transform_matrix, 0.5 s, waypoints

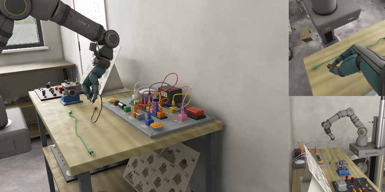R 389 -99 149, -16 -69 -71, -54 66 -52, 1, tips 14 30 105, 13 49 106, 6 38 54. Base. Camera 137 -942 378, 45 85 -26, 87 -48 -6
matrix: -0.827 -0.541 -0.156 0.389 -0.303 0.661 -0.686 -0.099 0.474 -0.520 -0.711 0.149; gripper: 0.001; thumb: 0.014 0.030 0.105; index: 0.013 0.049 0.106; middle: 0.006 0.038 0.054
base: 0.000 0.000 0.000

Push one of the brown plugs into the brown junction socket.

matrix: -0.990 -0.092 -0.105 0.458 -0.012 0.805 -0.593 -0.041 0.140 -0.586 -0.798 0.164; gripper: 0.000; thumb: 0.015 0.037 0.103; index: 0.014 0.042 0.104
